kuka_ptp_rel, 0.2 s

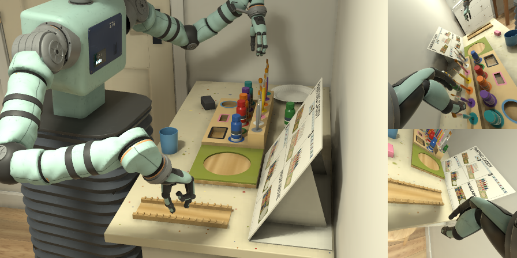R joints 16 56 -1 100 106 -88 -12, 453 -359 122, 0 0 -100, 63 77 0, 12, tips 13 22 104, 13 56 106, 5 36 62. L joints 24 53 23 96 134 -136 14, 423 426 239, -9 -3 -100, -62 78 3, 39, tips 13 -13 105, 18 -65 105, 4 -64 106. Torso joints 268. Base. Camera 844 -1239 780, -33 84 -44, 93 35 -3

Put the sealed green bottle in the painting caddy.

R: PTP_REL {A1 -0.10, A2 -0.01, A3 0.03, A4 0.10, A5 -0.05, A6 0.04, A7 0.00}
R: GRIP(11.5)
L: PTP_REL {A1 9.37, A2 -1.01, A3 -7.14, A4 -7.10, A5 0.09, A6 -1.42, A7 -0.28}
L: GRIP(39.0)
